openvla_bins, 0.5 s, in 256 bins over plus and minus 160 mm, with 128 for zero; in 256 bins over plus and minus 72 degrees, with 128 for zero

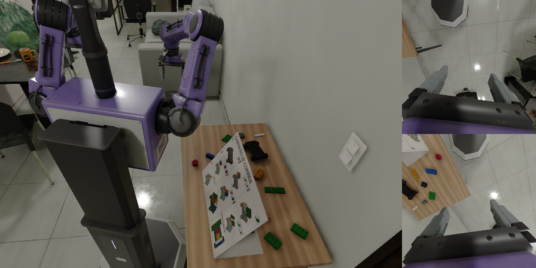R -137 -273 1142, -3 75 66, -98 -15 13, 94. L -571 -346 1115, -3 75 66, -98 -15 13, 94. Base. Camera 934, 3 -75 -66

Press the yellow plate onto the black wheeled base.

128 128 128 128 128 128 255 128 128 128 128 128 128 255 172 122 101
